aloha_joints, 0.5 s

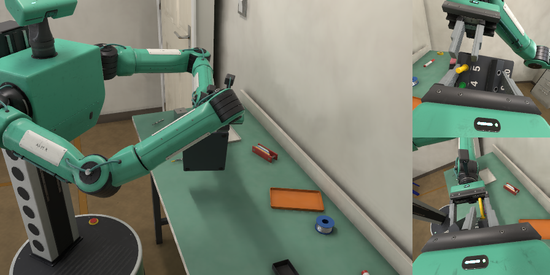R joints 78 4 -46 60 -75 98 -60, 645 94 284, -39 68 -62, 87 49 -1, 25. L joints 77 54 -86 115 -76 -1 -24, 616 68 238, 49 -87 -3, -87 -49 0, 94. Torso joints 563. Camera 1077 -870 857, -38 77 -51, 89 45 1
[1.343, 0.946, -1.500, 2.015, -1.325, -0.018, -0.423, 0.86, 1.355, 0.064, -0.804, 1.055, -1.317, 1.709, -1.042, 0.23, 0.563]

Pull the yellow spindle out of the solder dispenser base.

[1.347, 0.946, -1.503, 2.015, -1.323, -0.019, -0.422, 0.77, 1.324, 0.051, -0.821, 1.086, -1.334, 1.672, -1.032, 0.23, 0.564]
